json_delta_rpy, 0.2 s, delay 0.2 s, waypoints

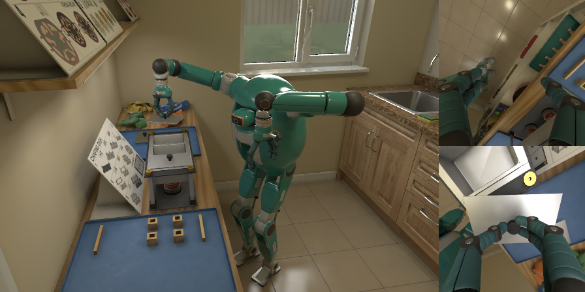R 442 -247 247, -1 1 -100, 58 -81 -1, 12, tips 0 -14 145, 12 13 145, -12 17 146. L 359 342 203, 1 1 -100, 100 1 1, 100, tips 0 59 145, 12 -58 147, -12 -58 147. Base. Camera 1136 1076 775, -55 -71 -43, -79 62 -1

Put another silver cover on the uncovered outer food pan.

{"right": {"position": {"x": 37.4, "y": 77.6, "z": -1.1}, "rotation": {"roll": -0.1, "pitch": -0.5, "yaw": 19.6}, "grip": 0.00, "thumb": {"thumb_x": 0.0, "thumb_y": 13.8, "thumb_z": -6.1}, "index": {"index_x": 0.0, "index_y": -8.6, "index_z": -3.6}, "middle": {"middle_x": 0.0, "middle_y": -13.5, "middle_z": -5.2}}, "left": {"position": {"x": 0.0, "y": -0.4, "z": -0.1}, "rotation": {"roll": -0.1, "pitch": 0.0, "yaw": 0.0}, "grip": 0.80, "thumb": {"thumb_x": 0.0, "thumb_y": 0.4, "thumb_z": 0.0}, "index": {"index_x": 0.0, "index_y": -0.1, "index_z": -0.5}, "middle": {"middle_x": 0.0, "middle_y": -0.2, "middle_z": -0.5}}}
